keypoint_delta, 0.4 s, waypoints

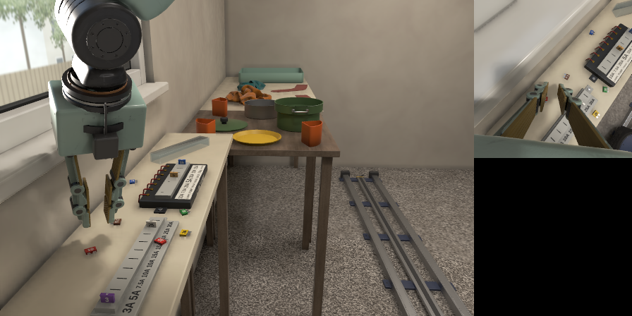R -249 311 627, -23 91 33, 87 4 48, 28. Camera 376, 0 33 95, 100 1 0

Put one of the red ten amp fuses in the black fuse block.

R490515486500504479497506484
